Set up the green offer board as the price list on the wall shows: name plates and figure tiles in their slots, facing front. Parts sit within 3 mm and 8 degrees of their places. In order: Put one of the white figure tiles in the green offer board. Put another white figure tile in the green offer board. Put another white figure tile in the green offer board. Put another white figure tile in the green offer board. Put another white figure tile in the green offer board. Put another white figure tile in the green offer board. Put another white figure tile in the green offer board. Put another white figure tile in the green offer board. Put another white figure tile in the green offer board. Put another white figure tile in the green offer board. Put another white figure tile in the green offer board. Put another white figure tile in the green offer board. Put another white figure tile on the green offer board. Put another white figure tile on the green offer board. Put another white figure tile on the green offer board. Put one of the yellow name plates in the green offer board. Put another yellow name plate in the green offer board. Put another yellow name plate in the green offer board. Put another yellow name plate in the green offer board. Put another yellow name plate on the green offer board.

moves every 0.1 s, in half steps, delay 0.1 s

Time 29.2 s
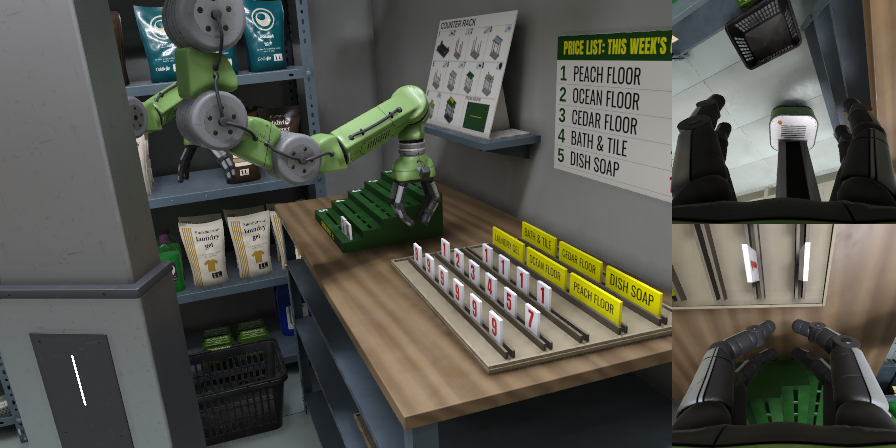C518 R540602551500600501403500477018t518483647i518517647m482516646r482483646e476552512 L397586646500600500598500482126t518574647i518426647m482426647r482574647e371533574

R544504451
R526508468
R514506485
R504502495
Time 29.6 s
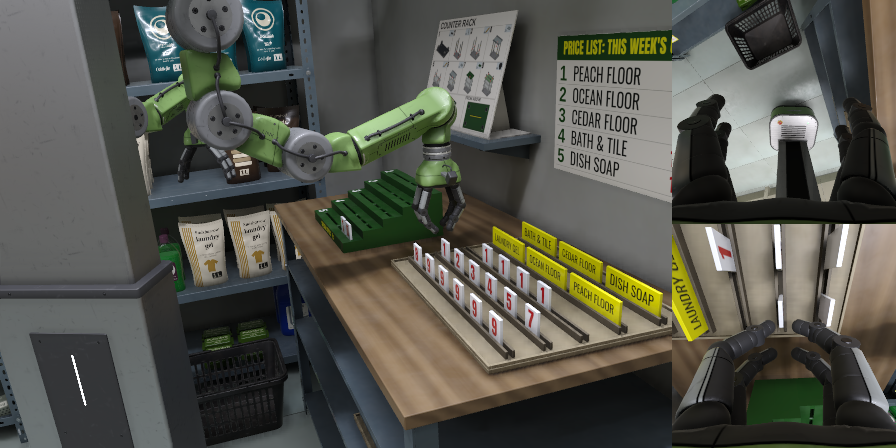C518 R549604542500600500403500478018t518483647i518517647m482516646r482483646e480551511 L397586646500600500598500482126t518574647i518426647m482426647r482574647e371533574

hold
hold
hold
R496506498e501512502 Le501508504
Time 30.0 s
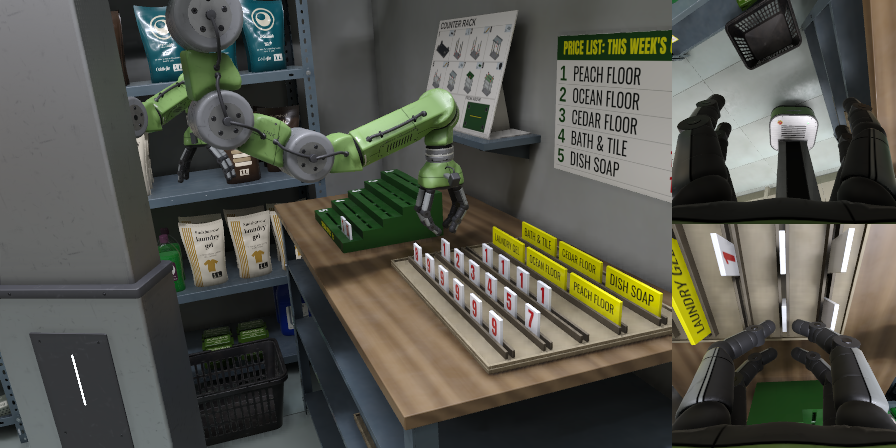C518 R550604542500600500403500477018t518483647i518517647m482516646r482483646e480552511 L397586646500600500598500482126t518574647i518426647m482426647r482574647e371533574

R496516498
R496526498
R499530498t500504500i500496500m500498501r500502501
R496526498t500506500i500494500m500496501r500504501
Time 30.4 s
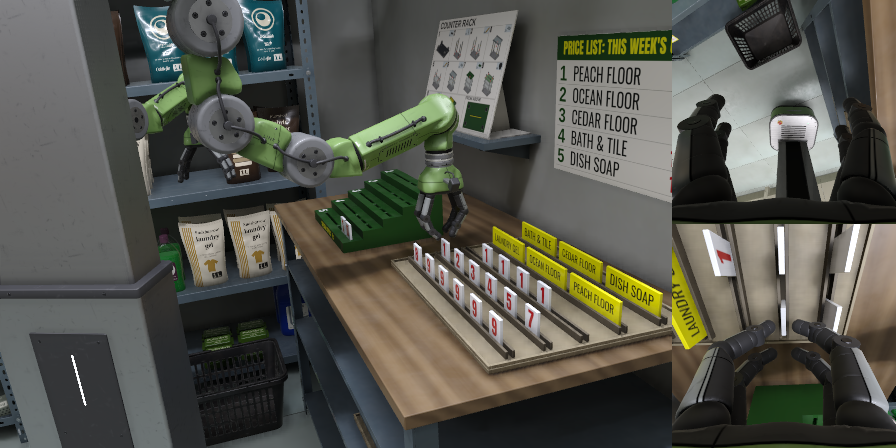C518 R550609542500600500403500478018t518483647i518517647m482516646r482483646e479555510 L397586646500600500598500482126t518574647i518426647m482426647r482574647e371534574

R497516500m500496500r500505500
R497508500t500506500i500494500m500494500r500506500
Rt500506500i500494500m500494500r500506500
Rt500506500i500494500m500495500r500506500
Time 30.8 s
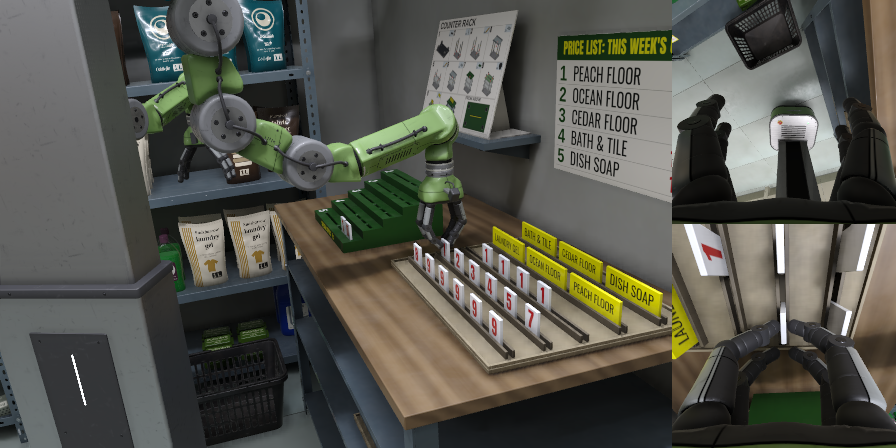C518 R550612542500600500403500478004t518490647i518511647m482511647r482489647e479555510 L397586646500600500598500482126t518574647i518426647m482426647r482574647e371534574

R498500497t500501499i500499499m500494499r500506499
R498500497t500505498i500493497m500496498r500505498
Rt500509496i500487494m500491496r500509496
Rt500512495i500482492m500487493r500514493
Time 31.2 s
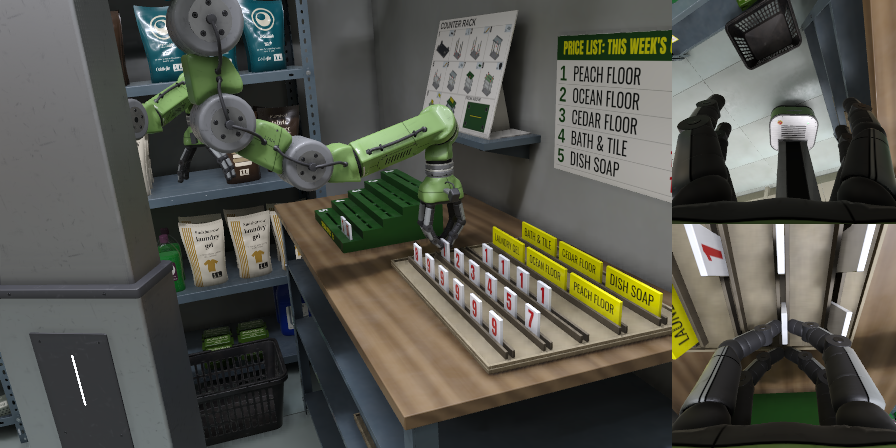C518 R550612542500600500403500477002t518492647i518510647m482507646r482493647e479555510 L397586646500600500598500482126t518574647i518426647m482426647r482574647e371534574

R497496500t500512494m500487493r500513493
R497488500
R499478498
R499466498t500511495
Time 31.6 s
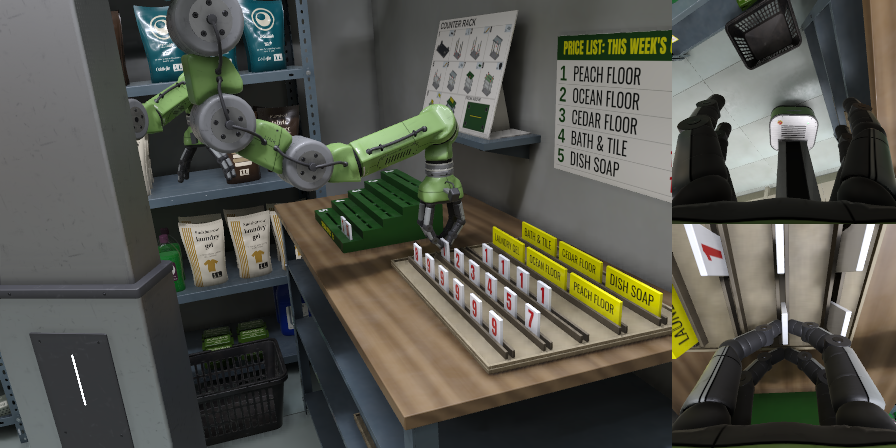C518 R550611542500600500403500477001t518493647i518510647m482506645r482495646e479555510 L397586646500600500598500482126t518574647i518426647m482426647r482574647e371534574

R496458498
R497468500
hold
hold
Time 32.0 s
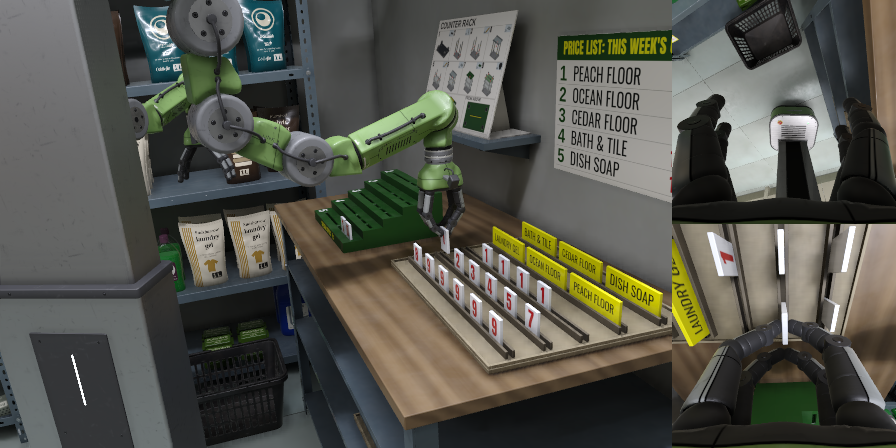C518 R549605542500600500403500478001t518493647i518509647m482506645r482495646e480553510 L397586646500600500598500482126t518574647i518426647m482426647r482574647e371534574

hold
hold
R480494510
R460490524
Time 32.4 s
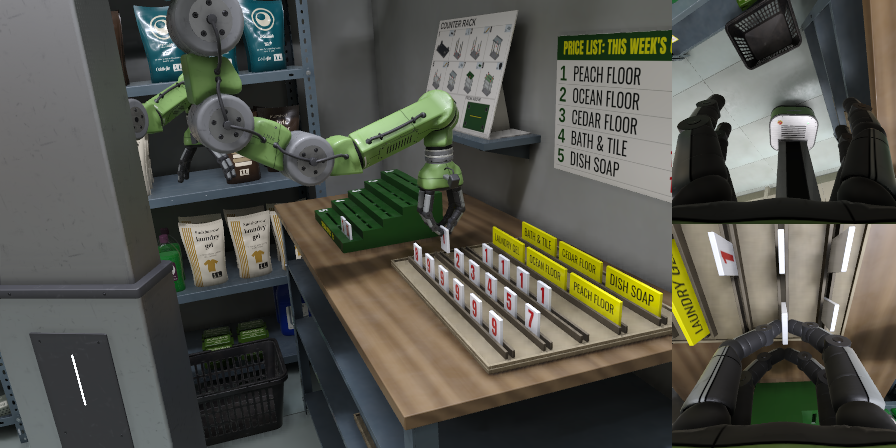C518 R549605543500600500403500478001t518493647i518509647m482506645r482495646e479553511 L397586646500600500598500482126t518574647i518426647m482426647r482574647e371534574

R442486540498498501500
R430484553
R423484561
R423482564
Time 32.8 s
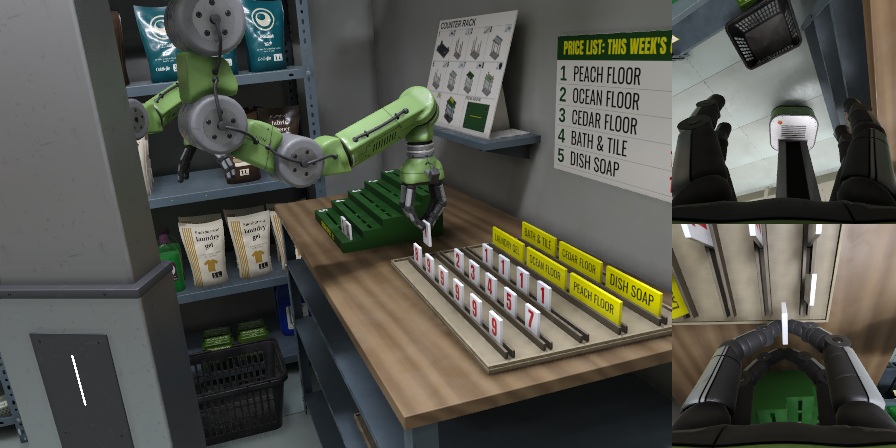C518 R537602552500600499403500477001t518493647i518509647m482506645r482495646e471554512 L397586646500600500598500482126t518574647i518426647m482426647r482574647e371534574

R425482567500498503500
R427482570
R427482573
R430480573
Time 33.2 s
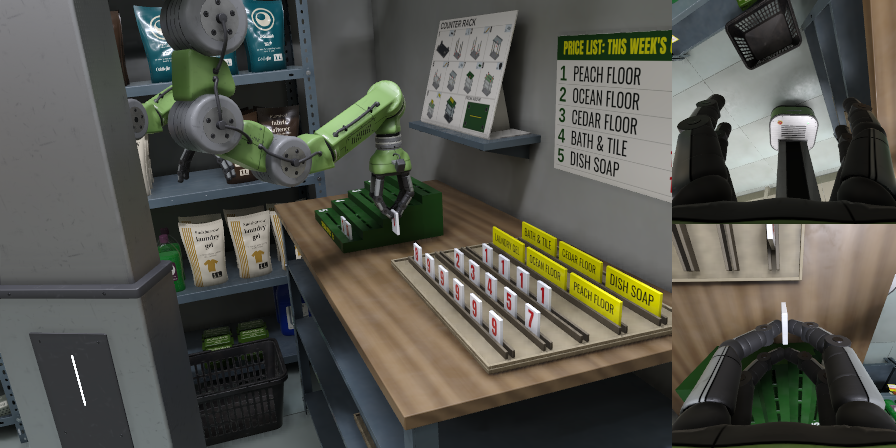C518 R521599567499600499403499476001t518493647i518509647m482506645r482495646e466554516 L397586646500600500598500482126t518574647i518426647m482426647r482574647e371534574

R433480574501498502500
R435482577
R437482580
R440482581500500503500
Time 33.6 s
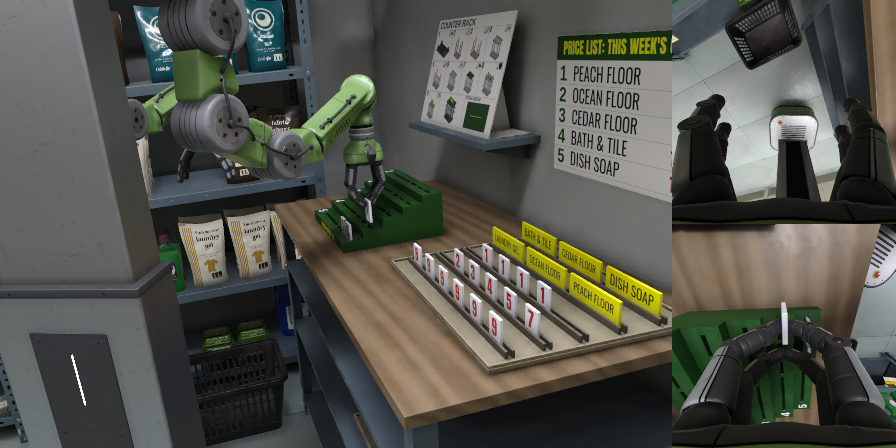C518 R506595584499600498403499475001t518493647i518509647m482506645r482495646e465552524 L397586646500600500598500482126t518574647i518426647m482426647r482574647e371534574

R441488582
R444500580
R453522569501498502500
R466542552
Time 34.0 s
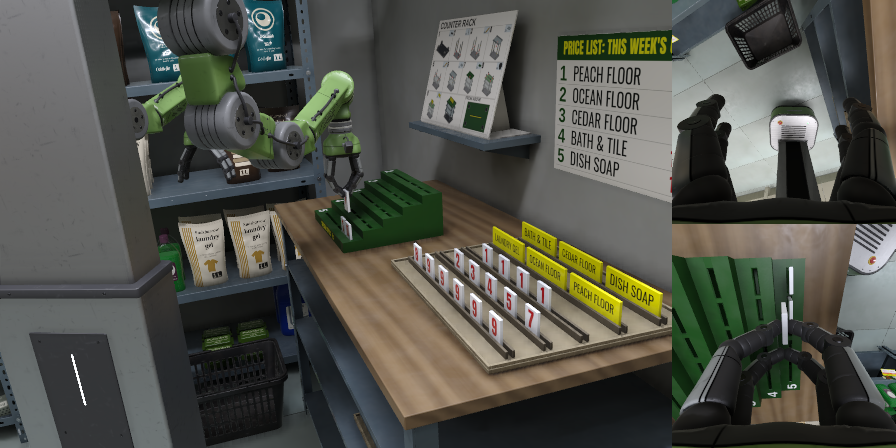C518 R494594602498600497403497475001t518493647i518509647m482506645r482495646e464550536 L397586646500600500598500482126t518574647i518426647m482426647r482574647e371534574

R480548530
R491540511
R499528498503500500500
hold
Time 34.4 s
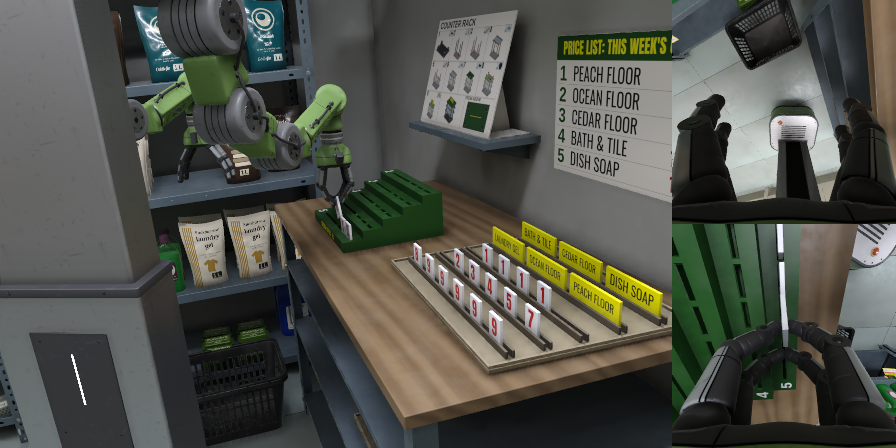C518 R490603608497600497403497474001t518493647i518509647m482506645r482495646e463552538 L397586646500600500598500482126t518574647i518426647m482426647r482574647e371534574

hold
hold
hold
hold
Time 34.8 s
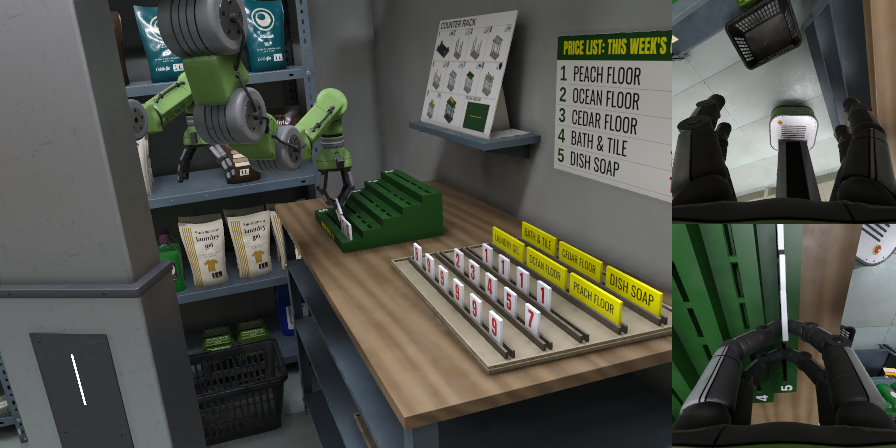C518 R491604608497600498403497474001t518493647i518510647m482506645r482495646e463552538 L397586646500600500598500482126t518574647i518426647m482426647r482574647e371534574

hold
R499500496
hold
hold
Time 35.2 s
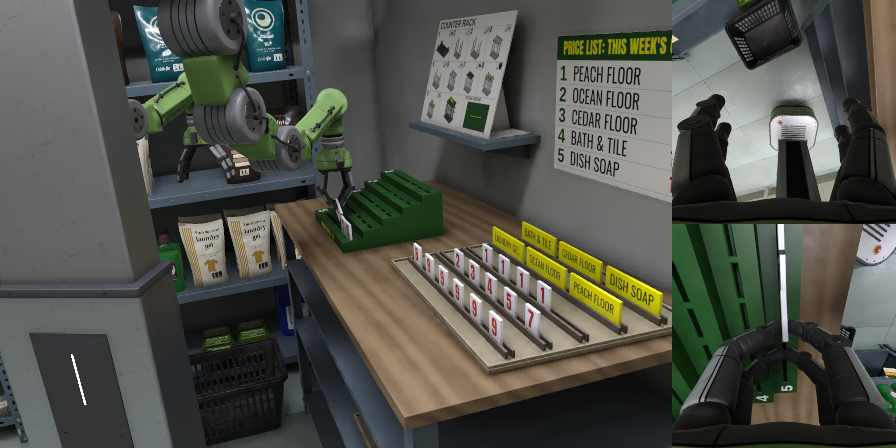C518 R491604608497600498403497474001t518493647i518509647m482506645r482495646e463552538 L397586646500600500598500482126t518574647i518426647m482426647r482574647e371534574

hold
hold
hold
hold
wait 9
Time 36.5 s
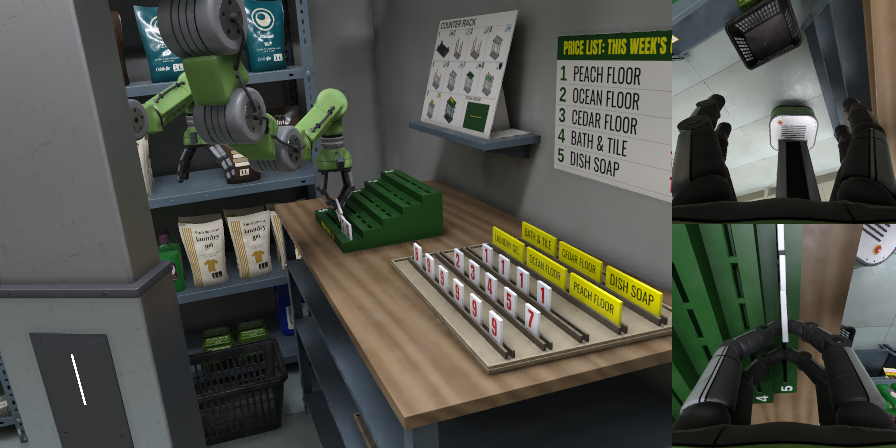C518 R491604608497600498403497474001t518493647i518509647m482506645r482495646e463552538 L397586646500600500598500482126t518574647i518426647m482426647r482574647e371534574

hold
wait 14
Rt500510495i499482491
hold
hold
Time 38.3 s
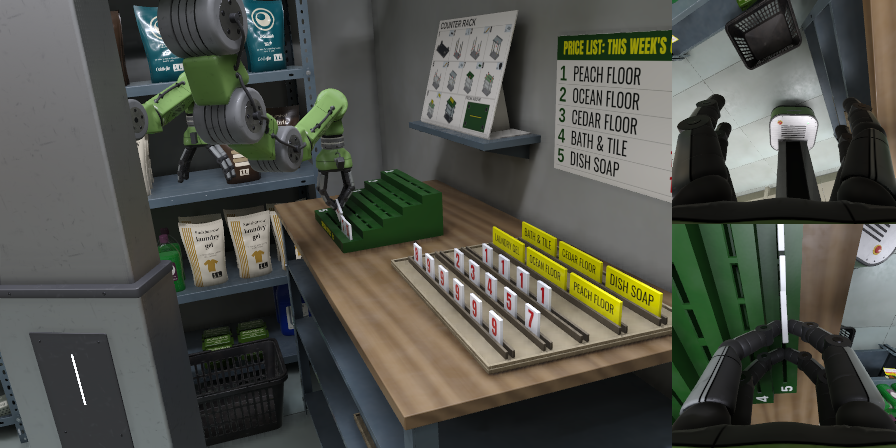C518 R491604608497600498403497474001t518493647i518509647m482506645r482495646e463552538 L397586646500600500598500482126t518574647i518426647m482426647r482574647e371534574

hold
R499492498i499483492
R498484501
R495476504507504500500
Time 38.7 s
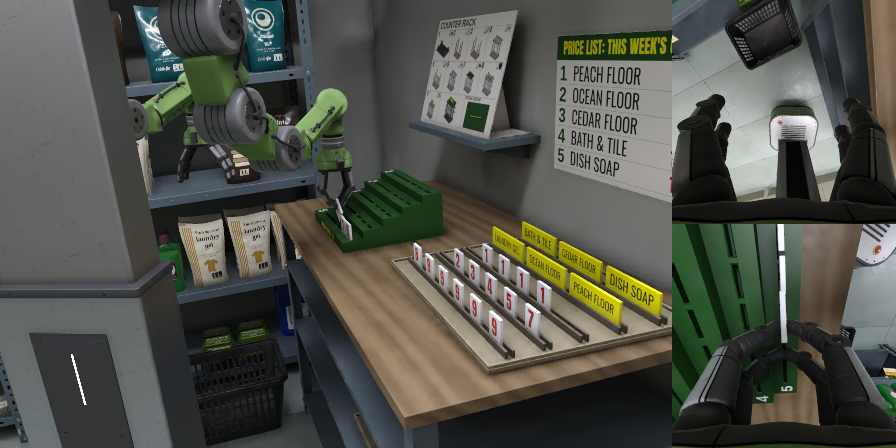C518 R491604608497600498403497474001t518492647i518509647m482506645r482495646e463552538 L397586646500600500598500482126t518574647i518426647m482426647r482574647e371534574

R489472505514510499500
R478480501522516499500
R467490499528520497500
R462498495529520496500
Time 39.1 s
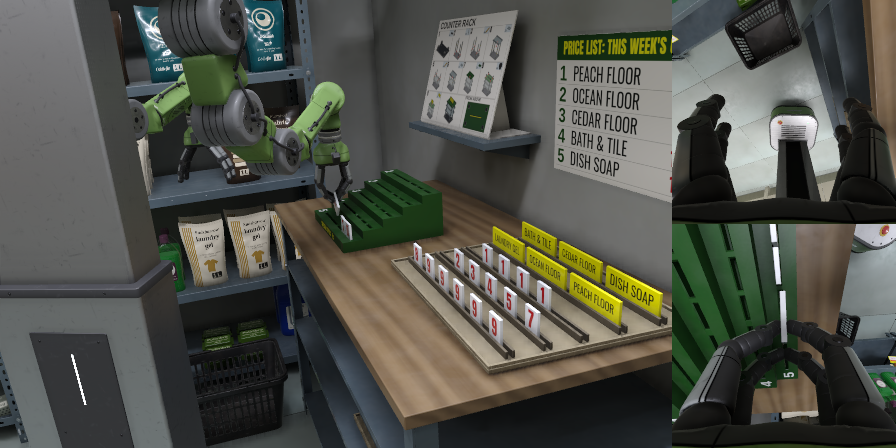C518 R488599609498599510402500483001t518492647i518509647m482506645r482495646e460557531 L397586646500600500598500482126t518574647i518426647m482426647r482574647e371534574

R461500494530520498500i499483492
R463502493532522499500i499483492
R463504493530522498500i499483492
R461504494530520498500i499483492
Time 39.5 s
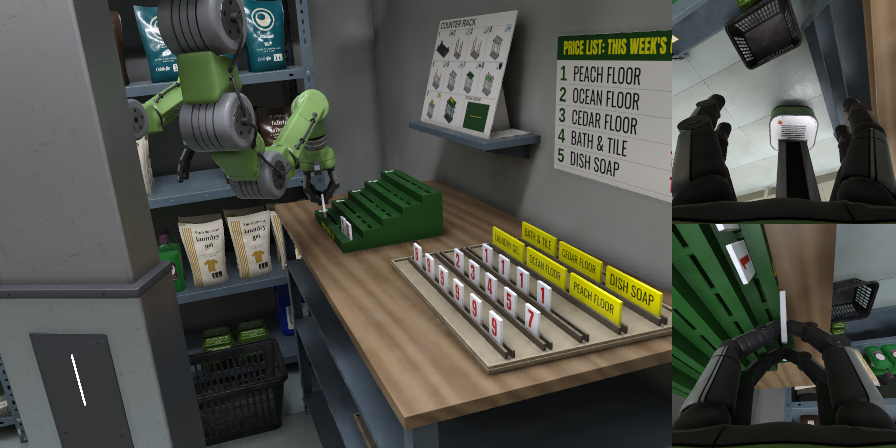C518 R480600609504595532400504499001t518492647i518509647m482506645r482495646e453565517 L397586646500600500598500482126t518574647i518426647m482426647r482574647e371534574

R463508493530520498500i499483492
R467514492530522498500i499483492
R471522491530522498500t501511495i499483492
R479530491533522498500i499483492
